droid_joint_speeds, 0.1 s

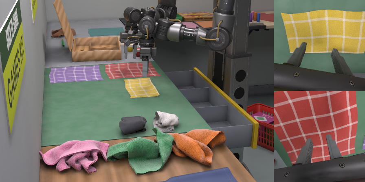R joints -5 16 -37 115 39 -100 -76, 335 -202 874, 7 -2 -100, 97 -23 8, 33. L joints 5 4 -42 102 14 -102 0, 378 83 875, 6 4 -100, -48 -88 -6, 60. Torso joints 933. Base. Camera 1101 1709 1437, -36 -87 -34, -92 39 -1

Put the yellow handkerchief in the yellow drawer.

[-0.02, -0.03, 0.24, -0.02, 0.03, -0.09, -0.27, 0.68, 0.10, -0.16, 0.02, -0.18, 0.47, -0.10, 0.13, 0.43, -0.001, 0.000, 0.000, 0.00]
